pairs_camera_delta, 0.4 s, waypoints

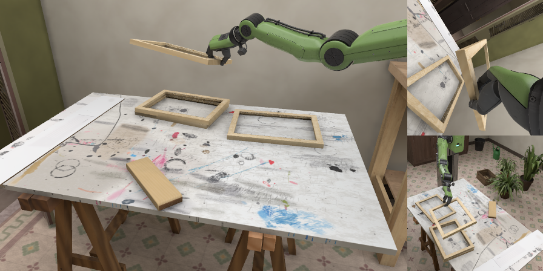R 56 -280 1189, 1 48 88, -92 -34 19, 13, tips 15 33 123, 21 58 124, 7 63 125, -11 43 56. Camera 546, 0 -88 -47

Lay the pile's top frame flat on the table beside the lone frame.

position x=+10 y=+53 z=-38 rotation rx=+8.0 ry=-5.3 rz=-8.3 grip=-13 thumb thumb_x=+3 thumb_y=+37 thumb_z=-19 index index_x=+0 index_y=-17 index_z=-7 middle middle_x=-2 middle_y=-22 middle_z=-12 ring ring_x=+0 ring_y=-1 ring_z=+0
